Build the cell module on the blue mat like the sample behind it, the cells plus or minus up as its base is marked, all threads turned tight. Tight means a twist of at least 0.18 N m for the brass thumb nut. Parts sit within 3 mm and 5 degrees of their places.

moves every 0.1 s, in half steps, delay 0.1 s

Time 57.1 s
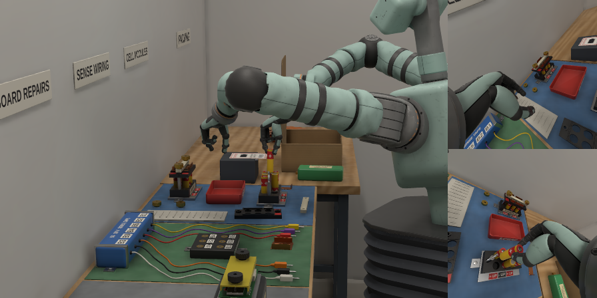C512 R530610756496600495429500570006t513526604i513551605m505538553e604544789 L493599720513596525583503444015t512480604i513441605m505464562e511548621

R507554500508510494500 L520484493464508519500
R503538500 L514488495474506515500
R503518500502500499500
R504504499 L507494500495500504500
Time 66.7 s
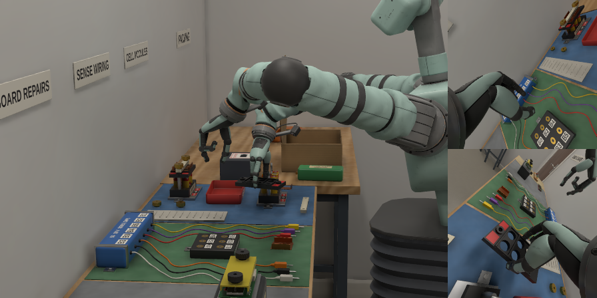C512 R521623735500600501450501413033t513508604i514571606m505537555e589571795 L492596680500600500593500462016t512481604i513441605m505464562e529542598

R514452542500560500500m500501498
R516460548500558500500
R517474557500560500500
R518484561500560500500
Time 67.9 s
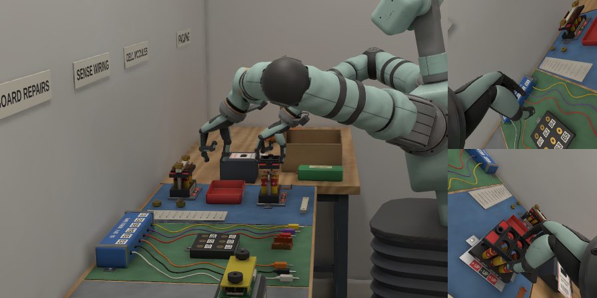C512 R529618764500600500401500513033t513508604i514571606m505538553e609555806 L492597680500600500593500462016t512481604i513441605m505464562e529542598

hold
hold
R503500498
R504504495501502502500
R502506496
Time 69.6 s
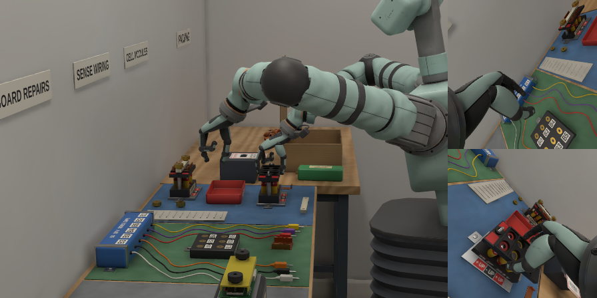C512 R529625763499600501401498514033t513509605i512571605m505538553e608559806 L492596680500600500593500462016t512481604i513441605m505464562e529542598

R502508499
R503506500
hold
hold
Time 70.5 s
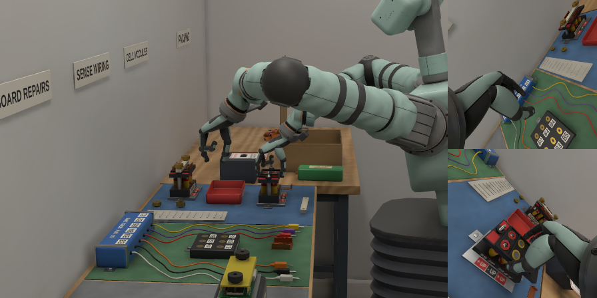C512 R529627764499600501401499515035t513507605i512572605m505538553e607560806 L492596680500600500593500462016t512481604i513441605m505464562e529542598

R503494500t500498500i500502500
R504472505t500493500i500505500m500500501e504478499
R508450514t500497500i500502500m500499503
R522446546500504500500i500499500m500500505
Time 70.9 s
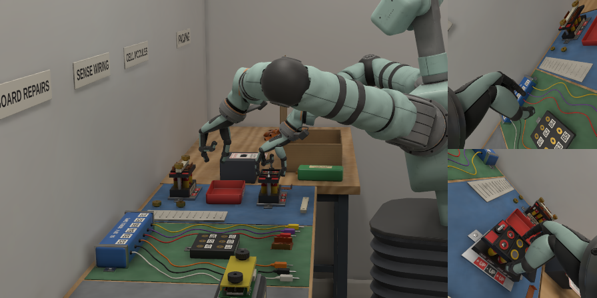C512 R529624765499600501401499515042t512503605i512577605m505538553e610556806 L492597680500600500593500462016t512481604i513441605m505464562e529542598

R537454580500508500500t500501500m500500505
R546476603499508498500m500500505
R547502610499508498500m500499504
R541532602500508500500m500499503
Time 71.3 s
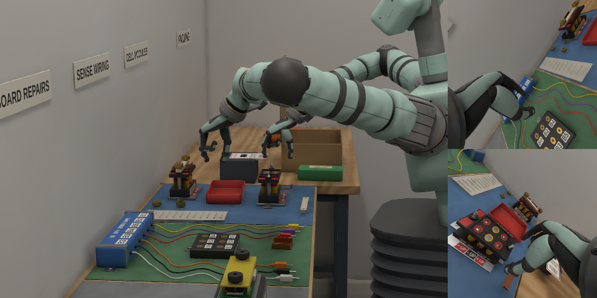C512 R537617783500600500402500520040t512503605i512575605m505537560e628553810 L492596680500600500593500462016t512481604i513441605m505464562e529542598

R532556581500508500500m500500502
R519564546500508500500
R508556517502506499500
R501530502
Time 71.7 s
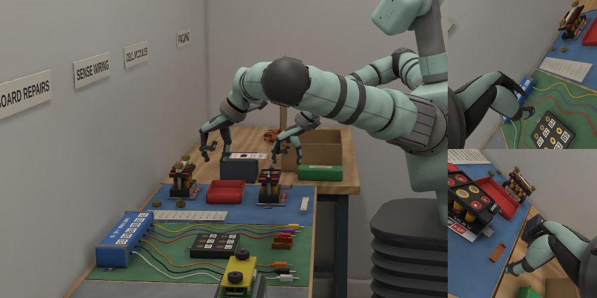C512 R543627797500600499403500525040t512503605i512575605m505536562e632556811 L492596680500600500593500462016t512481604i513441605m505464562e529542598

R500506497
hold
hold
hold
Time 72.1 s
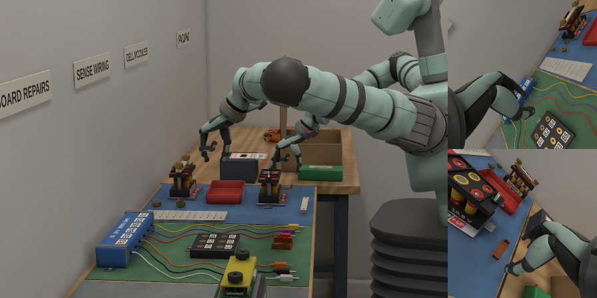C512 R543632798500600500404500526040t512503605i512575605m505537562e631558811 L492596680500600500593500462016t512481604i513441605m505464562e529542598

hold
R500498497
R499498496
R500496497
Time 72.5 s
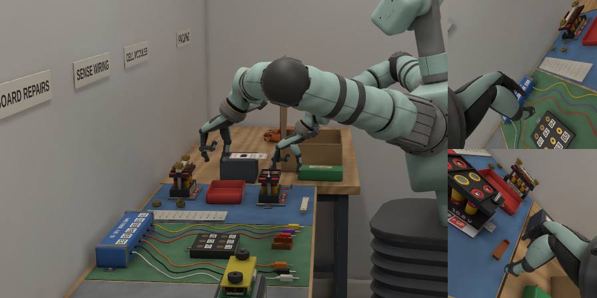C512 R543632798500600500404500526040t512503605i512575605m505537562e631558811 L492596680500600500593500462016t512481604i513441605m505464562e529542598

hold
hold
hold
R497512492
R491526484
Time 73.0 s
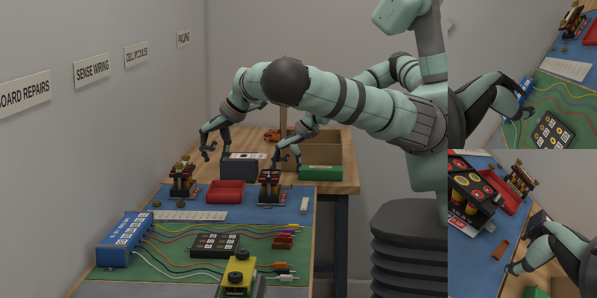C512 R542633797500600500403500526040t512503605i512575605m505537562e630559811 L492596680500600500593500462016t512481604i513441605m505464562e529542598

R491534484e472518499
R493538488t500501500i500498500e470520497
R497532492t500503500i500497500
R500522497t500506500i500494500
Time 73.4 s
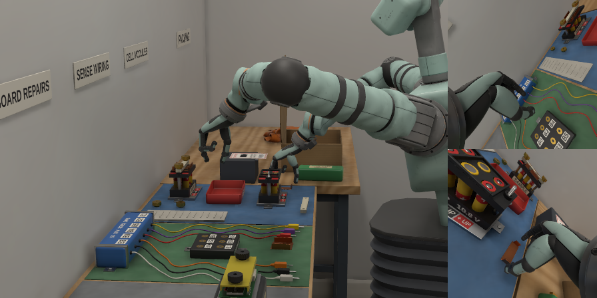C512 R540641795500600500404500526038t512504605i512573605m505537562e625563811 L492596680500600500593500462016t512481604i513441605m505464562e529542598

R502512499t500510500i500496500
Ri500496500
Rt500502500i500495500
Rt500499500i500498500
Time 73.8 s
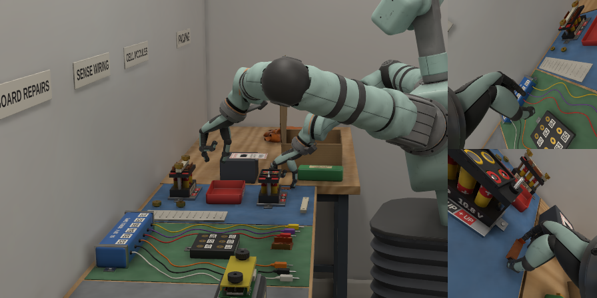C512 R540643795500600500403500526029t512511605i512569605m505537562e625564811 L492596680500600500593500462016t512481604i513441605m505464562e529542598

Rt501504499i501493499m500500499
Rt501512499i501489499m500500497
Rt501514498i501488498
R502492499t501516498i502486498m500500497
R502470496m500500497
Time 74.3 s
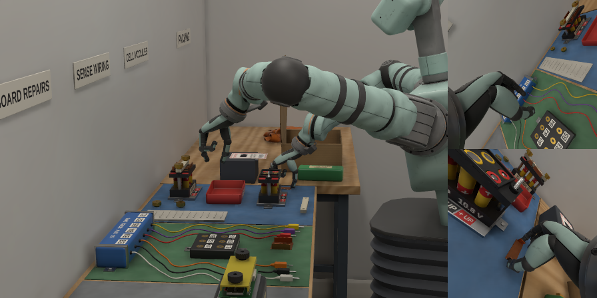C512 R540643795500600500403500526028t513511605i512567605m505537560e625564811 L492596680500600500593500462016t512481604i513441605m505464562e529542598

R500442490i501486498
R494418475500496500500m500500497
R486400458498494501500
R483392443500494500500
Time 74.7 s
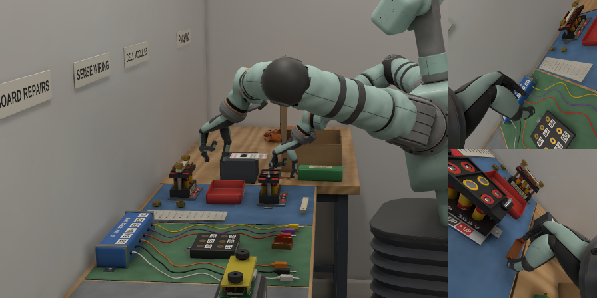C512 R539630791500600500403500525028t513511604i512567605m505537556e627557811 L492596680500600500593500462016t512481604i513441605m505464562e529542598

R480398433500492500500m500500498
R473428413500490500500e450470483 Le498502504
R466464398499492498500
R465502396499492498500m500501499
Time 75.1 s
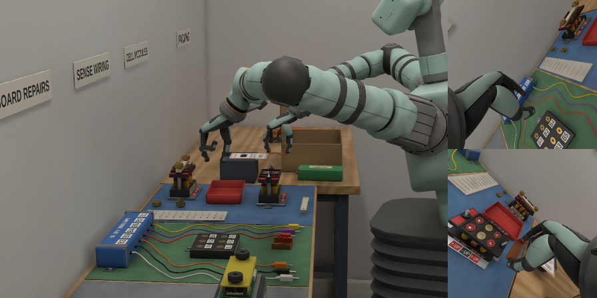C512 R534612777500600500402500519028t513511604i512567605m505537554e621551808 L492596680500600500593500462016t512481604i513441605m505464562e529542598

R471530407500492500500
R483542438
R495540469498496501500
R500524490
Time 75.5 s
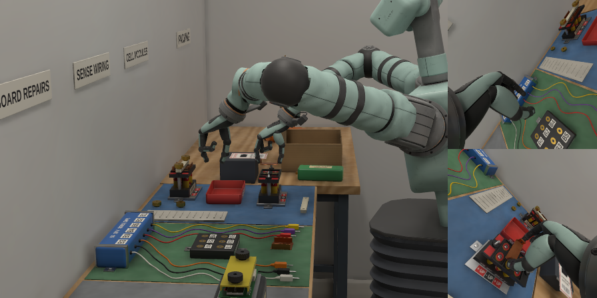C512 R528617758501600500401501515028t513511604i512567605m505538553e605554803 L491597680500600500593500462016t512481604i513441605m505464562e529542598

hold
R502498499
hold
hold
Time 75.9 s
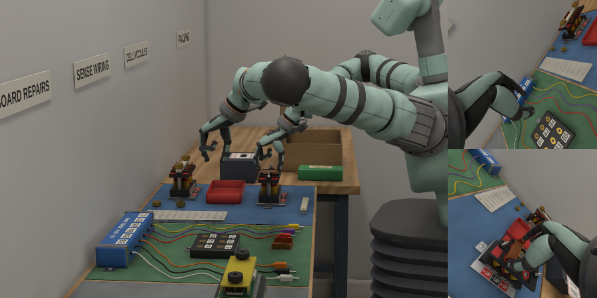C512 R527621757500600499401500513028t513511604i512567605m505538553e604556803 L492596680500600500593500462016t512481604i513441605m505464562e529542598

R503500500
R504504502
R503504500498498501500
R503504500
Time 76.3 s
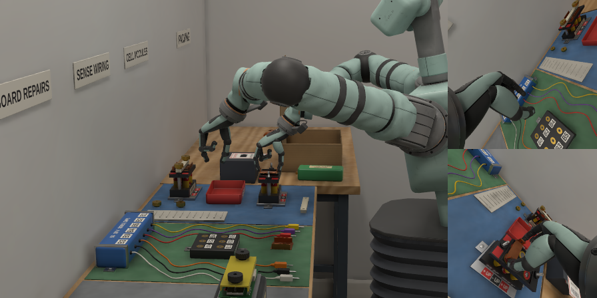C512 R527622757500600500401500513028t513511604i512567605m505538553e604557803 L492596680500600500593500462016t512481604i513441605m505464562e529542598

R503506500
R502506499
R502504499
R502504499
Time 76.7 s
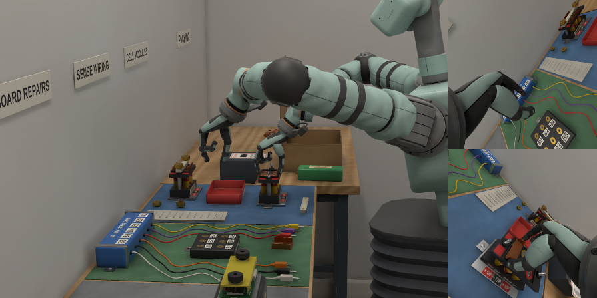C512 R527623757500600499401500512028t513511604i512567605m505538553e604558804 L492596680500600500593500462016t512481604i513441605m505464562e529542598

Rt500514498i502486498m500500499
hold
hold
R503504500t500511499i501489499 L502498499500502500500
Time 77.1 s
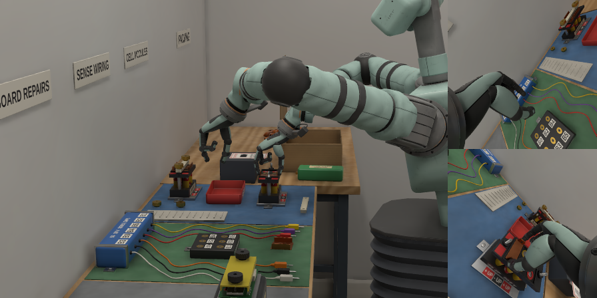C512 R527624757500600499401500513028t513511604i512567605m505538553e604558804 L492596680500600500593500462016t512481604i513441605m505464562e529542598

Rt500504500i500496500 L502496499500504500500
R504506499t500499500i500501500 L501496502500504500500
Ri500501500 L501498502500504500500
R503504500t500498500i500502500
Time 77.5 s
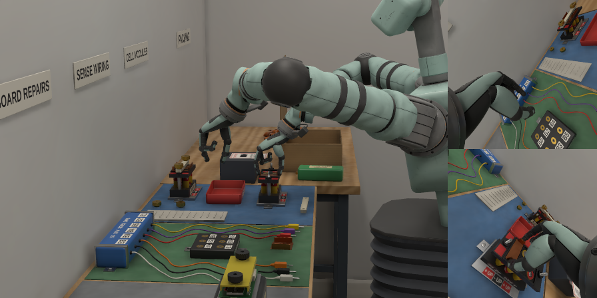C512 R528624757500600499401500513030t512511604i512569605m505538552e604559804 L492596680500600500591500460016t512481604i513441605m505464562e529542597

R503500500t500497500i500502500 L501496502500504500500
R503478500499496498500t500494500i500505500m500500502
R504454495500490500500t500496500i500503500m500499504 L503498500500504500500
R503448463501474502500t500495500i500505500m500499506 L504496499500504500500
